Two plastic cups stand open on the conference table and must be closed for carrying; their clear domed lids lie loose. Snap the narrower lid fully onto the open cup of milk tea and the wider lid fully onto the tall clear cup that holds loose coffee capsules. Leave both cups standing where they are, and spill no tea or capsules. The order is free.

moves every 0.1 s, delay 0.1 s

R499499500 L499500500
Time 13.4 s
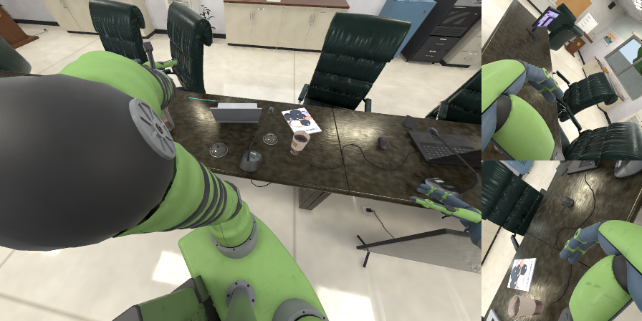C556 R642616295445531578582540542118t515472641i523610644m506610644e604529186 L427568399506522597600493495118t515527641i523390644m506390644e477520261

Li499500500m500502500
Li497500500m499521499
Li495500500m498554481
Li494500500m500567457
Li495500500m502549443
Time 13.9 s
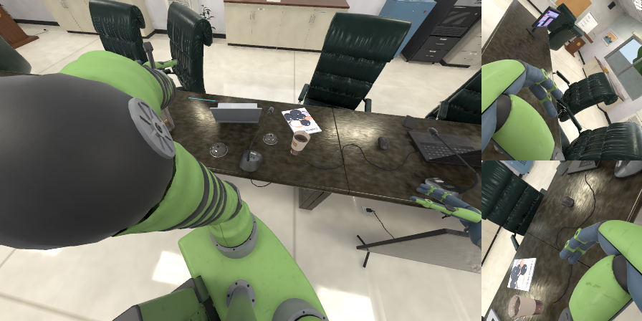C556 R642616295445531578582540542118t515472641i523610644m506610644e604529186 L427568399506522597600493495102t515528641i519390644m504433633e477520261

hold
hold
Lm500501494
hold
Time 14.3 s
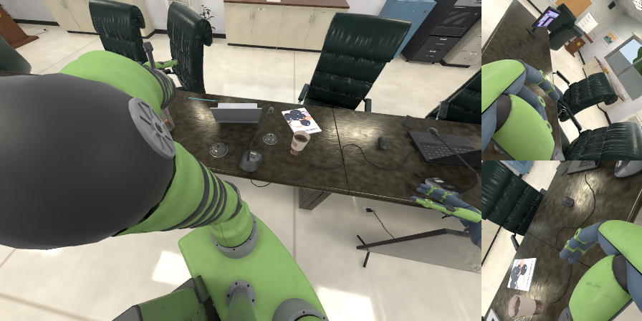C556 R642616295445531578582540542118t515472641i523610644m506610644e604529186 L427568399506522597600493495085t515528641i515390644m507467582e477520261

L501504503m500500499
L503511510
L506520519498500500500
L508527526496500500500
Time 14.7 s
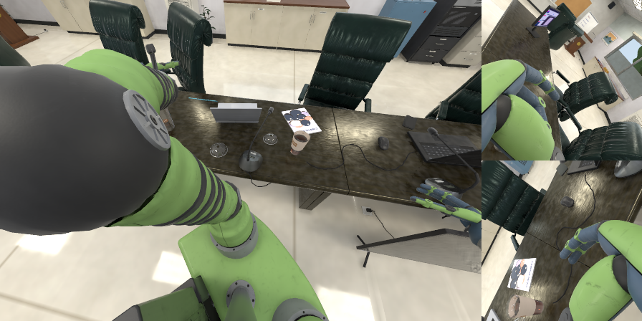C556 R642616295445531578582540542118t515472641i523610644m506610644e604529186 L428571401506522597600493495085t515528641i515390644m507467581e476520263

L511534531494500501500
L514540534492500501500
L516545533490500501500
L518548531489499501500
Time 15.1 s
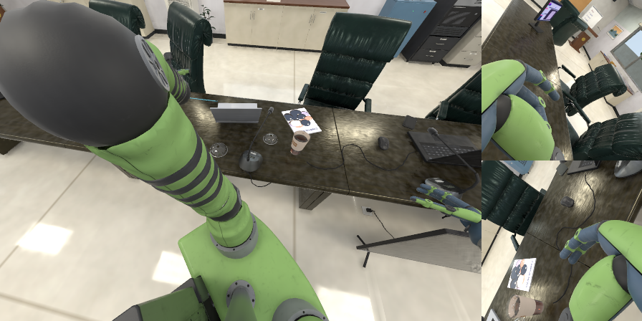C556 R642616295445531578582540542118t515472641i523610644m506610644e604529186 L433584413506530595600494495085t515528641i515390644m507467581e473517278

L519550526488499501500
L521551521488499501500
L522552515487500501500
L524553511487500501500
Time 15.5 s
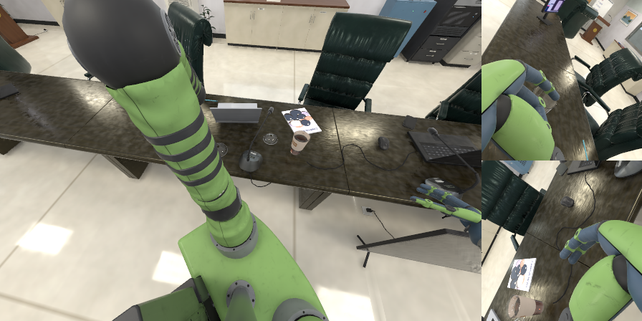C556 R642616295445531578582540542118t515472641i523610644m506610644e604529185 L440603422505544590600495497085t515528641i515390644m507467581e471517298

L525554506487500501500
L525554502487499501500
L525553498487499501500
L525553496487500501500
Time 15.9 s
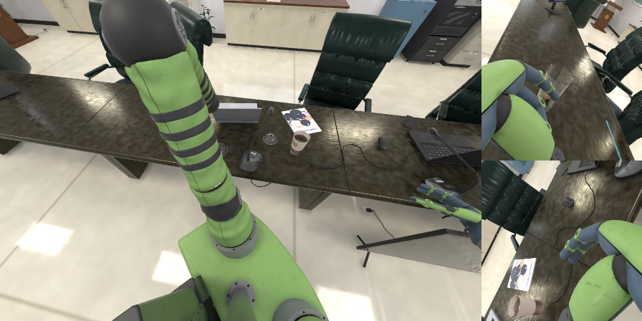C556 R642616295445531578582540542118t515472641i523610644m506610644e604529185 L449624424503558581600496499085t515528641i515390644m507467581e469521314

L525553492487500501500
L525553489487500502500
L525552485487500501500
L524551482487500501500
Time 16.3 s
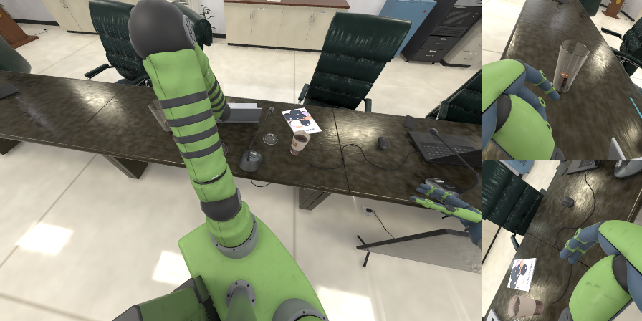C556 R642616295445531578582540542118t515472641i523610644m506610644e604529185 L459645421502571570600498500085t515528641i515390644m507467581e469526330

L523550478488499501500
L522549475488499501500e502524538
L521549472489500501500
L518549472489500501500
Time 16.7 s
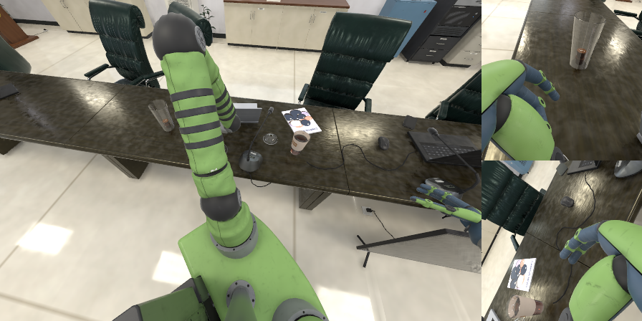C556 R642616295445531578582540542118t515472641i523610644m506610644e604529185 L467664412500581558600499501085t515528641i515390644m507467581e470534344

L516548475491500501500
L512546479
L506541486497500500500
L502534493
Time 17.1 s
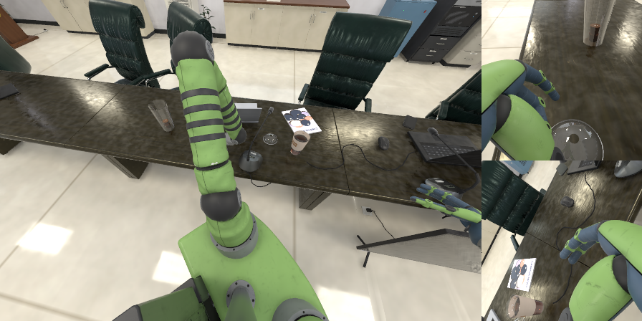C556 R642616295445531578582540542118t515472641i523610644m506610644e604529185 L473683403499586550600500501085t515528641i515390644m507467581e472546358

L499522499
L498511500
hold
hold
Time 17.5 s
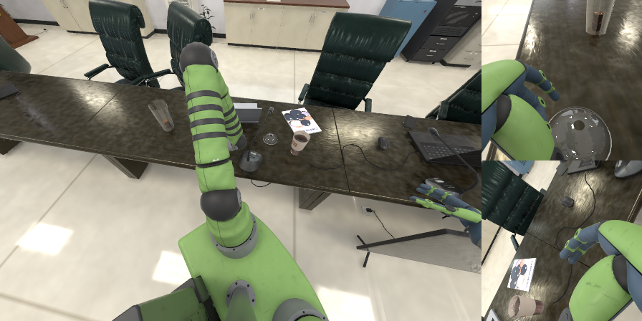C556 R642616295445531578582540542118t515472641i523610644m506610644e604529185 L473691402500587549600500501085t515528641i515390644m507467581e473554366

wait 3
L500498499
hold
L500498499
hold
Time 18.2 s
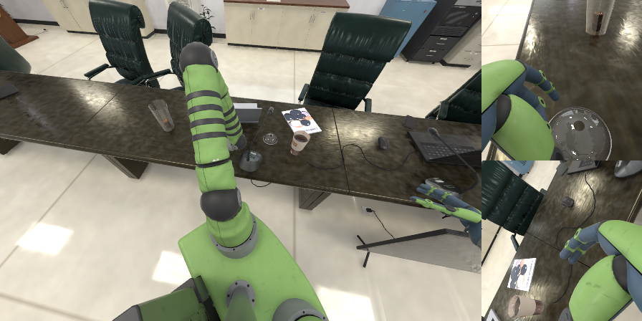C556 R642616295445531578582540542118t515472641i523610644m506610644e604529185 L473690402500587549600500501085t515528641i515390644m507467581e473554366

hold
L495502504t500497501i500503500
L490505509t500498501m500500499
L485510513t500496502i500505501m500500497
L484514514i500501500m500499500
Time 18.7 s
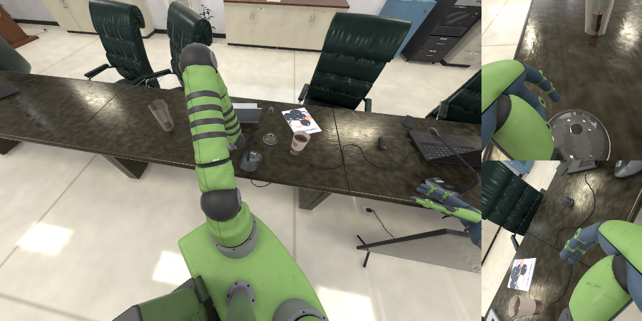C556 R642616295445531578582540542118t515472641i523610644m506610644e604529185 L470692405500587549600500501081t515526642i515392644m507467581e472554366

L486520512t500498501i500502500m500500501e491520512
L490523508
L494523504
L497519501
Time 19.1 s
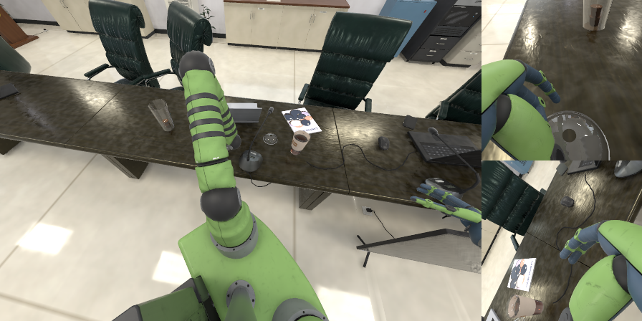C556 R642615295445531578582540542118t515472641i523610644m506610644e604529185 L466699409500587549600500501078t515523643i515395644m507467581e469561370

L499515499
L500510499
L500505500
L500502499
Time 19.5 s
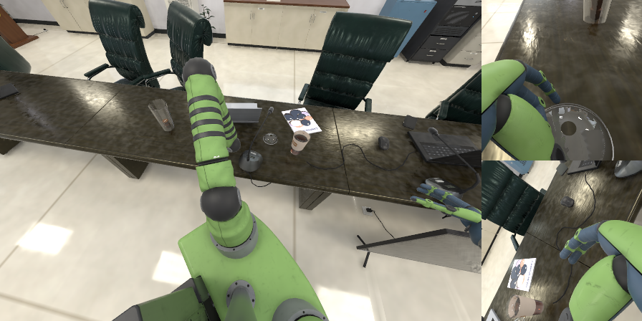C556 R642615295445531578582540542118t515472641i523610644m506610644e603529185 L466705409500587549600500501077t515523643i515395644m507467581e469567374

hold
Lt500499500i500502500
Lt500496500i500504500
Li500504500
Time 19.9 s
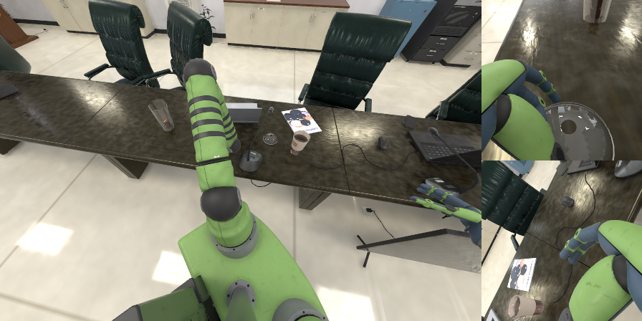C556 R642615295445531578582540542118t515472641i523610644m506610644e603529185 L466705409500587549600500501077t515523643i515396644m507467581e469567374

Lt500492501i500504500
Lt500492503i500505500
Lt500491500i499500500
Lt499496501i500502500m500500499
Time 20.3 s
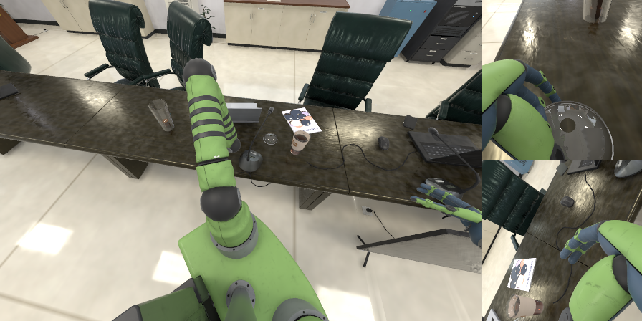C556 R642615295445531578582540542118t515472641i523610644m506610644e603529185 L466705409500587549600500501067t515515645i515400644m507467581e469567374

Lm500500497
Lm500500496
Lt500498501
hold
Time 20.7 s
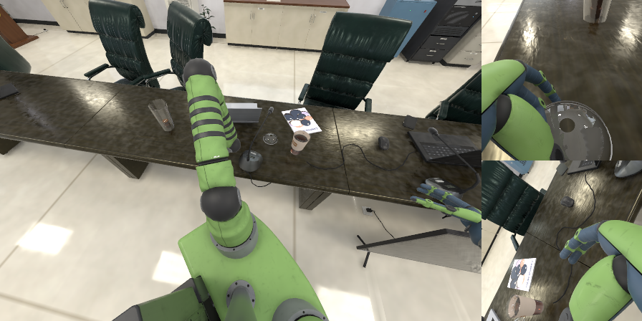C556 R642615295445531578582540542118t515472641i523610644m506610644e603529185 L466705409500587549600500501066t515514645i515399644m507467577e469567374

hold
L499492500
L497485500
L493476501501499500500
L488470503501498500500
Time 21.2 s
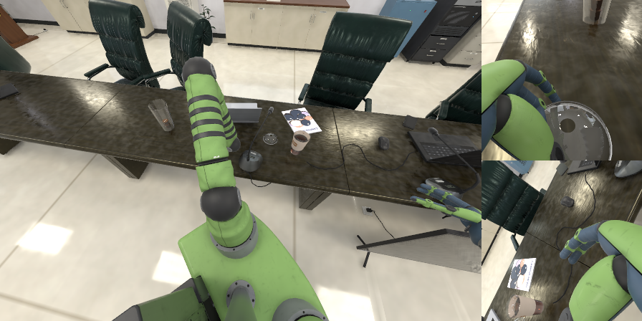C556 R642615295445531578582540542118t515472641i523610644m506610644e604529185 L465703409500587549600500501066t515514645i515400644m507467577e469565373

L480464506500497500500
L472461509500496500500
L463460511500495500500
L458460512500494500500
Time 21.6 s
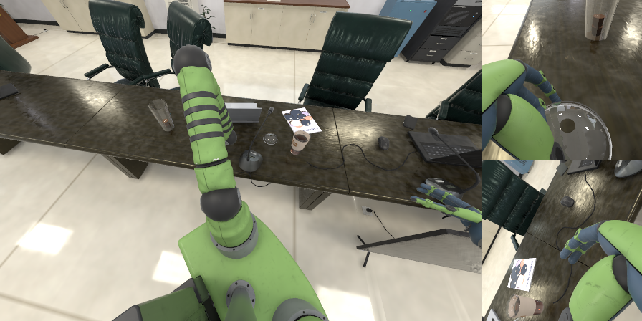C556 R642615295445531578582540542118t515472641i523610644m506610644e603529185 L459691412498587550600500504066t515514645i515400644m507467577e467554365

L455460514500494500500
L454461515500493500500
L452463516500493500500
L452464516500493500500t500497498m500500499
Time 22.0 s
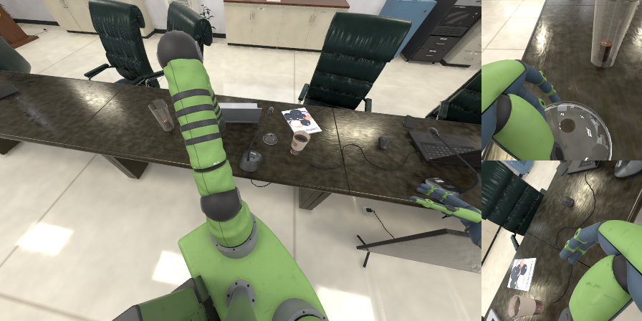C556 R642615295445531578582540542118t515472641i523610644m506610644e604529185 L443677417494587549599500512065t515513646i515401644m507467577e465543354

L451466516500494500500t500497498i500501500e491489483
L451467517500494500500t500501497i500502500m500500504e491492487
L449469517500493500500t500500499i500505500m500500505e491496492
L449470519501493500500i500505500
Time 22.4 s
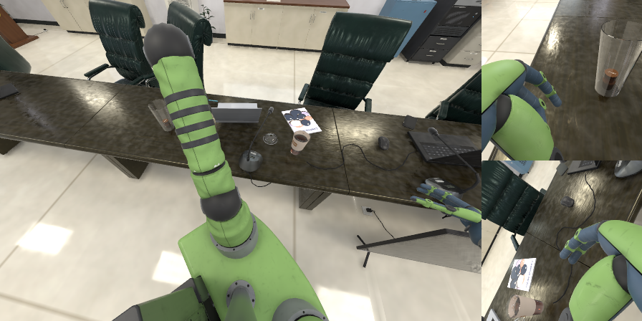C556 R642616295445531578582540542118t515472641i523610644m506610644e604529185 L425665423490587548598500520060t515510644i515402644m507467577e462539347

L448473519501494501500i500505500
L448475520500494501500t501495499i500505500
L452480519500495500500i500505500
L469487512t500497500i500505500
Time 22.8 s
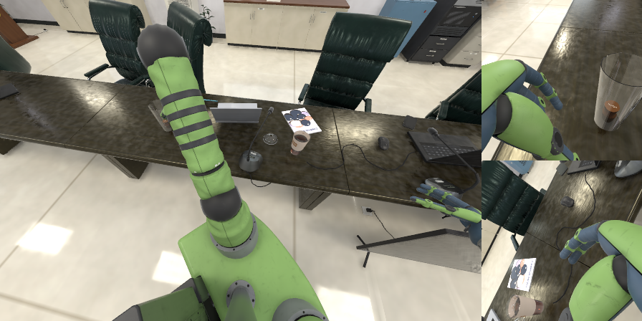C556 R642616295445531578582540542118t515472641i523610644m506610644e604529185 L406655431486587548596500528057t515510643i515409644m507467581e459540347

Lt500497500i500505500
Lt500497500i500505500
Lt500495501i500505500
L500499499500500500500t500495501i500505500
